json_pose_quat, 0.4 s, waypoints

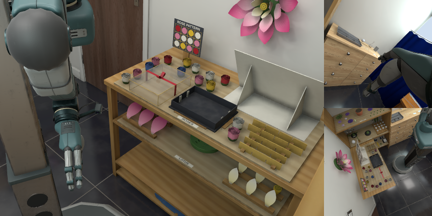R 19 -282 263, -7 -46 -88, -21 -86 47, 96, tips 15 -12 123, 21 106 124, 4 106 125. Base. Camera -33 -823 859, 37 72 -59, 90 -42 5
{"arm": {"position": [0.019, -0.282, 0.263], "rotation": [0.241, 0.964, -0.112, -0.006], "gripper": 0.096, "thumb": [0.015, -0.012, 0.123], "index": [0.021, 0.106, 0.124], "middle": [0.004, 0.106, 0.125]}, "base": [0.000, 0.000, 0.000]}

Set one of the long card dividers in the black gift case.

{"arm": {"position": [0.020, -0.282, 0.263], "rotation": [0.241, 0.964, -0.111, -0.006]}, "base": [0.107, -0.010, -0.192]}
